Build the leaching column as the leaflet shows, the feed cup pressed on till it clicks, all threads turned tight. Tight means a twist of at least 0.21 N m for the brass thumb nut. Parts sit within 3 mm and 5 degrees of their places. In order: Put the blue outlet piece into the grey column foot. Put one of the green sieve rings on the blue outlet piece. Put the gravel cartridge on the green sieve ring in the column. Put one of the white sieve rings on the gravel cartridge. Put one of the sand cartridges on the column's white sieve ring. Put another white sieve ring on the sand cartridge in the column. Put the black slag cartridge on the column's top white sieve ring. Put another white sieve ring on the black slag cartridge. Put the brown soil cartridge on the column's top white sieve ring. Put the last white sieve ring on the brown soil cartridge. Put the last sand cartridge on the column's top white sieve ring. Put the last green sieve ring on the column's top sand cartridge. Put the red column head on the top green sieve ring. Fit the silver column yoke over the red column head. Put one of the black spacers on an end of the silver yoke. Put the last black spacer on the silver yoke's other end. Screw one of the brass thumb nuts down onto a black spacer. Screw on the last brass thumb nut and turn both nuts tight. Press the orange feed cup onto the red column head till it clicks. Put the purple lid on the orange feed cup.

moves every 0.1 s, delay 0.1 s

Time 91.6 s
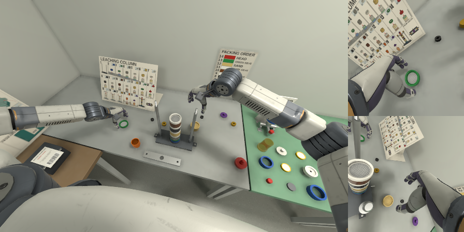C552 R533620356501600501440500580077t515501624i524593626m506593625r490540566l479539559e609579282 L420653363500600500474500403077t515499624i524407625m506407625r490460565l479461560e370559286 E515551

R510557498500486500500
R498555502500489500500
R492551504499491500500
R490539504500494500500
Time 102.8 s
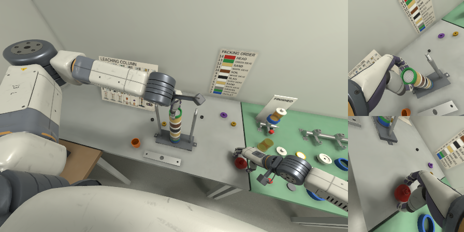C552 R585660302500600500457500590064t515507624i524588626m507585625r490541566l479540559e638575220 L501602336500600500475500403048t515484624i524421625m506421625r490457556l478458551e413545328 E515551

Rt500504500i500497500m500495500
Rt500504500i500497500m500495500
Rt500504500i500496500m500495500
Rt500504500i500496500m500495500
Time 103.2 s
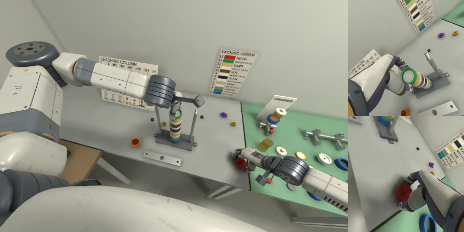C552 R585660302500600500457500590054t515512624i524583626m507579626r490541566l479540559e638575220 L501603336500600501475501403048t515484624i524421625m506421625r490457556l478458551e413545328 E515551

R500500500t500499500i500496500m500500499
Ri500496500
Ri500495500
R500497501i500495500 Lt501481497i499510499m500509498
R499492502i500494500 L500501500t500499500i500501500m500501500
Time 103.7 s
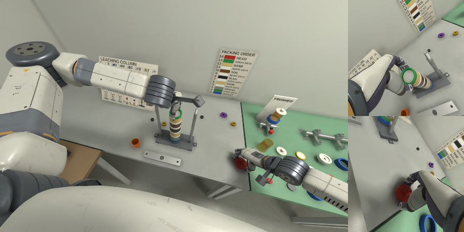C552 R585660302500600500457500590053t515510624i524578626m507580625r490541566l479540559e638575220 L501603336500600501475501403048t515484624i524421625m506421625r490457556l478458551e413545328 E515551

R494484507500501500500t501514499i500494499m500495500r500500499l500500499 L500500500t500502500i500498500m500498500
R486479513t502528496i499489498m499489498r500500497l500500498 Lt500504500i500496500m500496500
R476474522500501500500t503539491i498484496m499484496l501500497e498507521 L499499500t500511499i500490500m500490500r500501502l500501501
R470470529500501500500t503536491i498482496r500500497e496510531 Lt500514500i500486500m500486500r500503503l501503503
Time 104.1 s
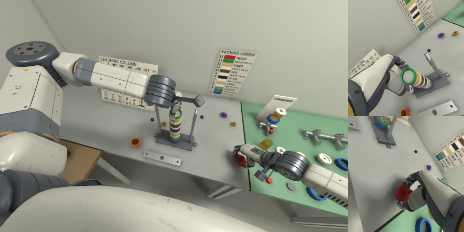C552 R580653307500600500458500591049t515514625i524577626m506578625r490541564l479540557e638576223 L501602336500600500475500403059t515489624i524415625m506416625r490457556l478459551e413545328 E515551

R465467533500501500500t503537490i498479495m500482495r500500497l501501498e493513538 L499495502t500509500i500493500m500493500r500502506l501502505
R464467534500501500500r500500497l500500498e490513542 L499489505500501500500t500502500i500500499r500501504l500501503
R464467534500501500500r500500497l500500498 L498483514501502500500i500503500m500502500l500500502
R464467534500501500500 L495480527500503500500r500500502l500500502e487488492
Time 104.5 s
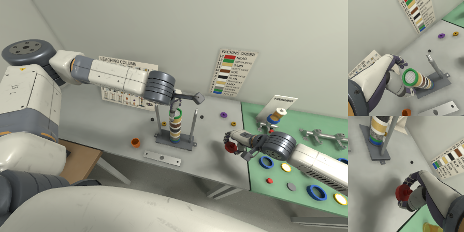C552 R565638321500600500460500591048t515514625i524577626m507578625r490540560l479540554e634581239 L501598339500600501473501404073t514497624i524409625m506409625r490459561l478461556e412544327 E515551

R464466534500501500500r500501497l500501498 L490482540
R463466534500501500500 L485488548500502500500r500500502
R463465533501502500500 L480502549500503500500r500500502l501500502
R464464532r499501498l500501498 L475517545500504500500r500500502
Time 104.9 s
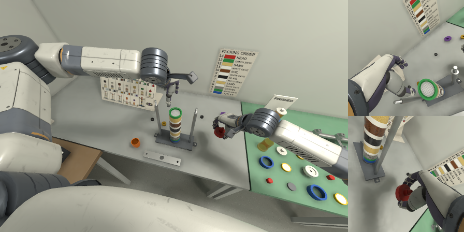C552 R552626332500600500461500592048t515514625i524577626m507578625r490541558l479541553e627583258 L496594355500600500471500404073t514497624i524409625m506409625r490460564l478461558e405542323 E515551

R464464531e473491548 L470530535500506500500r500500502
R463464531500501500500e471487547 L465537524501507500500l500500501
R462464529500502500500 L461540512501509500500
R461464527 L457540503500510499500
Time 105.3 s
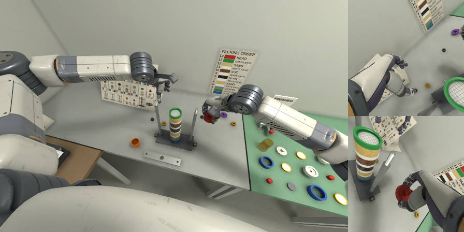C552 R538613344500600500463500593048t515514625i524577626m507578625r490542556l478542551e616579276 L483607366499600500462500408073t514497624i524409626m506409625r490460566l479461559e395549317 E515551

R459464523500502500500 L456539496500510499500
R455465518 L455538492500509500500
R452468507 L458536490500508500500e474507471
R451473494501501500500 L462534491500506500500
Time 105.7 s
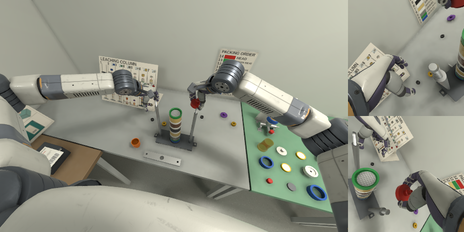C552 R521600351500600500464500593048t515514625i524577626m507578625r490542556l478542551e601573291 L466622363500600500451500413073t514497624i524409626m506409625r490460566l479461559e382555305 E515551

R453478481e470487521 L470528492
R459486470500501500500e474490516 L479521494500501500500
R469492469500501500500 L488513497
R479497473 L494508499
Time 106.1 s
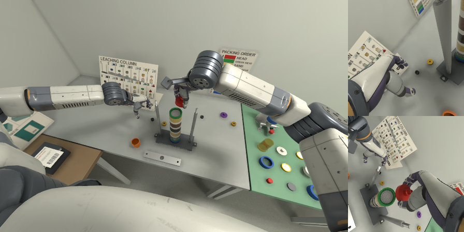C552 R505593342500600500466500594048t515514625i524577626m507578625r490542556l478542551e591569298 L457631361500600500448500415073t514497624i524410626m506409625r490460566l479461559e378556299 E515551

R488499482 L497504500
R494501489
R497500495t504537490r500501499
R499500498
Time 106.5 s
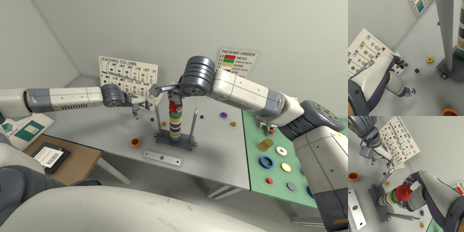C552 R501593337500600501466500594048t515514625i524577626m507578625r490542556l478542551e589570298 L456632361500600500448500415073t514497624i524410626m506409625r490460566l479461559e377556298 E515551

hold
hold
hold
R499504499503500493500
R497507499505500488500
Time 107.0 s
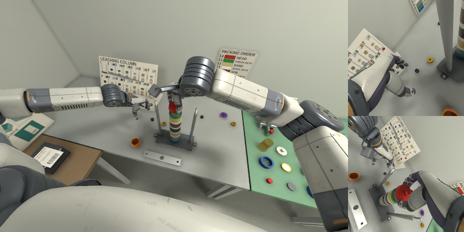C552 R502593337502600501466499594048t515514625i524577626m507578625r490543556l478542551e588569299 L456632361500600500448500415073t514497624i524410626m506409625r490460566l479461559e377556298 E515551

R496509499506500487500
R498509500504500491500
R499509499502500495500
R500507499
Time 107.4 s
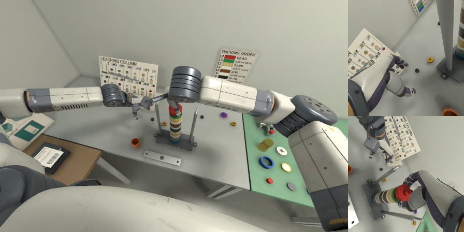C552 R501597337516599507466499594048t515514625i524577626m507578625r490543556l478542551e584567301 L456632361500600500448500415073t514497624i524410626m506409625r490460566l479461559e377556298 E515551

R500507500
R500506500
R500504500
hold
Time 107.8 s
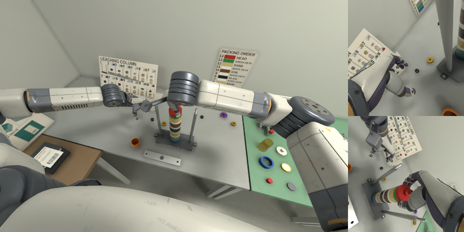C552 R501599337516598507466498594048t515514625i524576626m507577625r490543556l478542551e583568301 L456632361500600500448500415073t514497624i524410626m506409625r490460566l479461559e377556298 E515551

hold
Li500499500m500501500
Lt501504500i498495500m499513497
Lt501509500i495490500m499535482
Lt500513499i493488498m500541463
Lt500511499i494491498m501531455
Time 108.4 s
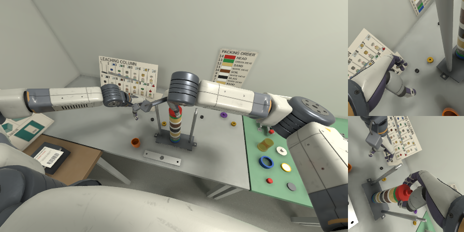C552 R501599337516598507466498594048t515514625i524576626m507577625r490543556l478542551e583568301 L456632361500600500448500415070t515503624i520401626m505435615r490460566l479461559e377556298 E515551

Lt500507499
hold
Lm500500496
Lm500500498
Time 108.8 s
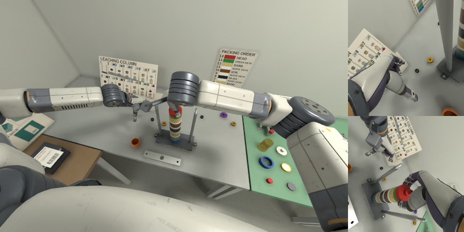C552 R501599337516598507466498594048t515514625i524576626m507577625r490543556l478542551e583568301 L456632361500600500448500415072t515512623i516395624m506456575r490460566l479461559e377556298 E515551

hold
Rt503523496i498487498m500489498 L501499501t500491501i499515501
R500501500t500504500i500498500m500498500 L501494503t500488502i499518498
R500500500t500498500i500502500m500502500 L503490508500501500500t500487501i500515495
Rt500497500i500504500m500504500 L505489515t500489497i501514483
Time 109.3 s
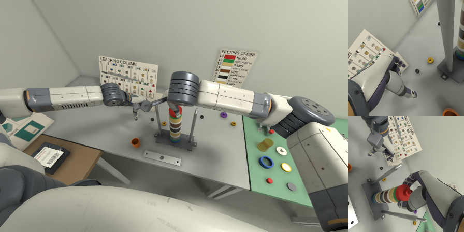C552 R501599337516598507466498594052t515511625i524578626m507579625r490543556l478542551e583568301 L457629363500600500447500415049t515499625i515414621m506457574r490460566l479461559e377556299 E515551

R500500500t500493500i500508500m500508500r500499501l500499501 L507493521t500490491i501511485
Rt500488499i500513500m500514500r500499502l500500503 L508500523t501488484i501509490
R501496500t500492499i500510499m500508500r500498506l500499503 L507508523t500491485i500503497
R503488500500499500500t500497500i500505500r500499504l501498506 L506519520t500492492
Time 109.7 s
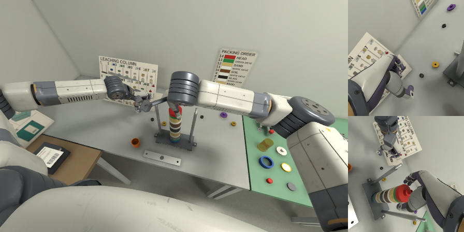C552 R501598336516598507466499594074t515502624i524590626m507591625r490541558l478541553e583568301 L459629370500600500447500415030t516486610i516425608m506457574r490460566l479461559e382556304 E515551

R508478497t500501500 L505527518t499494501i501507498m500500499r500500499l500500499
R514468493501498499500r500500502l500500503e514482498 L505535513t501497498i500501500m500499500r500500501l500500501
R515463487501496499500l500500502e516472497 L505537508t501495498i501505499m500500499r500500499l500500499
R506464480501493498500r500500502e510464499 L505538501t500504498i499496501m500500501r500500501l500500501
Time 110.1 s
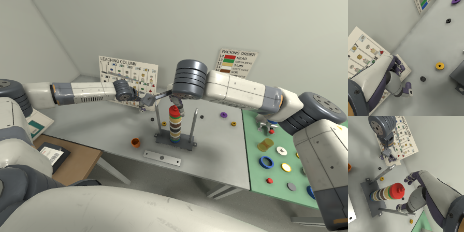C552 R506586333516598509462498593073t515503624i524591626m507590625r490541562l478539558e587562300 L462644376500600500447500415022t516479607i517429607m506456574r490460565l478461559e387561310 E515551

R492470473501492498500r500500502e500467503 L505536497t500501499
R478483469501492498500r500500502l501500501e488468505 L504533494
R470498469500494498500r500500502e479474507 L503526495i500499500e506511503
R469519472499498499500r500500502e473490509 L502520495
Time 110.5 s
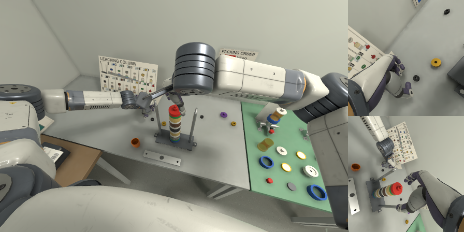C552 R498580322518598512454498589073t515503624i524591626m507590625r490541565l479539559e585549301 L463655374500600500447500415026t516481606i516425607m506456575r490460566l478461560e390567312 E515551

R472535475499503501500 L503514497
R479548482499507502500 L502510498
R485554487498511503500 L501507499
R490558491498513504500 L500504500
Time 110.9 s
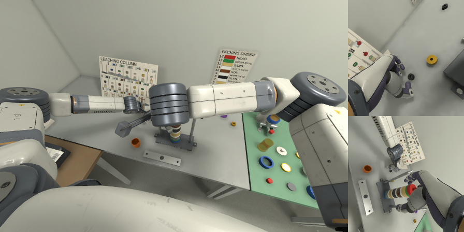C552 R490597316517598509461498592073t515503624i524591626m507590625r490541566l479539560e574556305 L464659373500600500447500415025t516481606i516425607m506456575r490460566l478461560e392569313 E515551

R492558493498514504500
R494559494499515504500 L501501500
R495559496499516504500e488557490
R496559496499516505500e491573480
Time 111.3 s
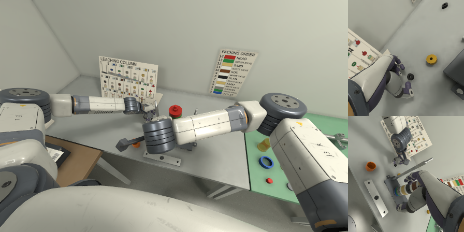C552 R487622313512599503483499599073t515503624i524591626m507590625r490541566l479539560e569573303 L464659374500600500447500415025t516481606i516425607m506456575r490460566l478461560e392569313 E515551

R497560496499517505500e492583469
R498558496499518505500e492578462
R498555495500519505500e490570457
R496550495500519505500e489558458
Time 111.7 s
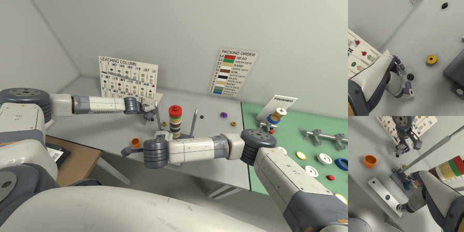C552 R486644311505600500507500600073t515503624i524591626m507590625r490541566l479539560e565603290 L464659373500600500447500415025t516481606i516425607m506456575r490460566l478461560e392569313 E515551

R496540495500517505500e489541466
R496527495501513504500
R497515496501509503500 L500500500
R497508497501506502500
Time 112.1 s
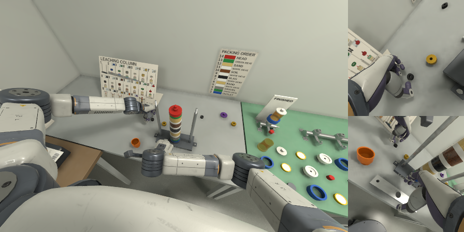C552 R485654309500600500523500597073t515503624i524591626m507590625r490541566l479539560e562615280 L464659373500600500447500415025t516481606i516425607m506456575r490460566l478461560e392569313 E515551

R498504499500503501500
hold
R500500500
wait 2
R500509500t500504500i499499499m500496500e500506493
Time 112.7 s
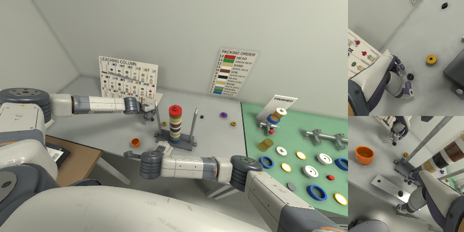C552 R484654309500600500525500597073t515503624i524591626m507590625r490541566l479539560e561615279 L464659373500600500447500415025t516481606i516425607m506456575r490460566l478461560e392569313 E515551

R500517500t500506500i499497499m500495500e500512486
R501518500i500496500m500495500e500512486
R501512500t500505500i500494500m500495500
Rt500505500i500494500m500495500
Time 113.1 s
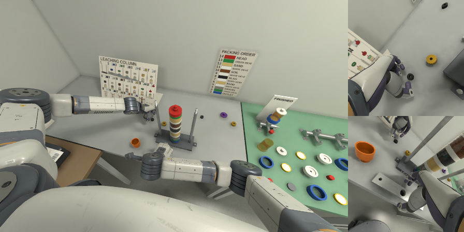C552 R484660309500600500525500597063t515508624i524587625m507585625r490541566l479539560e561619275 L464659373500600500447500415025t516481606i516425607m506456575r490460566l478461560e392569313 E515551

R500503500t500505500i500495500m500495500
Rt500504500i500495500m500495500
Rt500504500i500495500m500495500
R500501500t500504500i500495500m500495500
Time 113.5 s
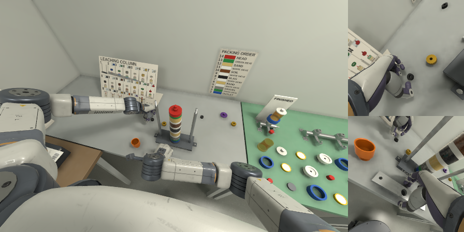C552 R484661309500600500525500597050t515514624i524579625m507578625r490541566l479539560e561619275 L464659373500600500447500415025t516481606i516425607m506456575r490460566l478461560e392569313 E515551

Rt500504500i500495500m500495500
Rt500504500i500495500m500495500
Rt500504500i500495500m500495500
Rt500504500i500495500m500495500
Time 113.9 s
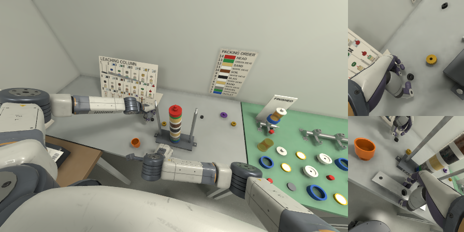C552 R484661309500600500525500597040t515518624i524574625m507573625r490541566l479539560e561619274 L464659373500600500447500415025t516481606i516425607m506456575r490460566l478461560e392569313 E515551

Rt500504500i500495500m500498500
Rt500504500i500495500m500501500
Rt500499500i500495500
Rt500506499i500497499m500496499
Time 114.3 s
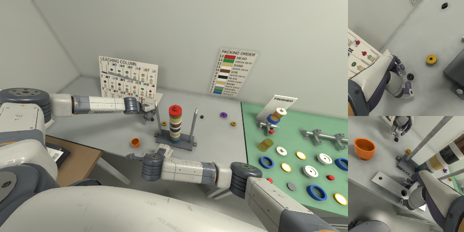C552 R484661309500600500525500597035t515521624i524569626m507572625r490541566l479539560e561619274 L464659373500600500447500415025t516481606i516425607m506456575r490460566l478461560e392569313 E515551

R499501500500499500500t501514497i499494498m499491498r500500497l500500497e501494507
Rt502522495i499492498m499489497e503482520
Rt502520495r500500497l501500497e502471531
Rt502520495i499490498m500490497r500500497l501501498e501465534
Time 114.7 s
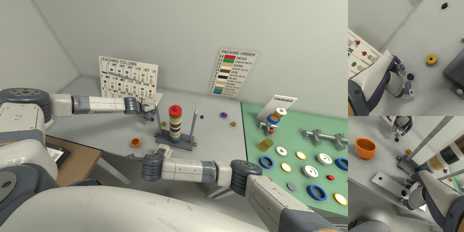C552 R484661309500600500524500597031t515523624i524569625m506569625r490540563l479539557e561614281 L464659374500600500447500415025t516481606i516425607m506456575r490460566l478461560e392569313 E515551

Rl501501498e498463533
R500500500r500500497l500500498e495462531
Rr500500497l500500498e492460529
Re488458527
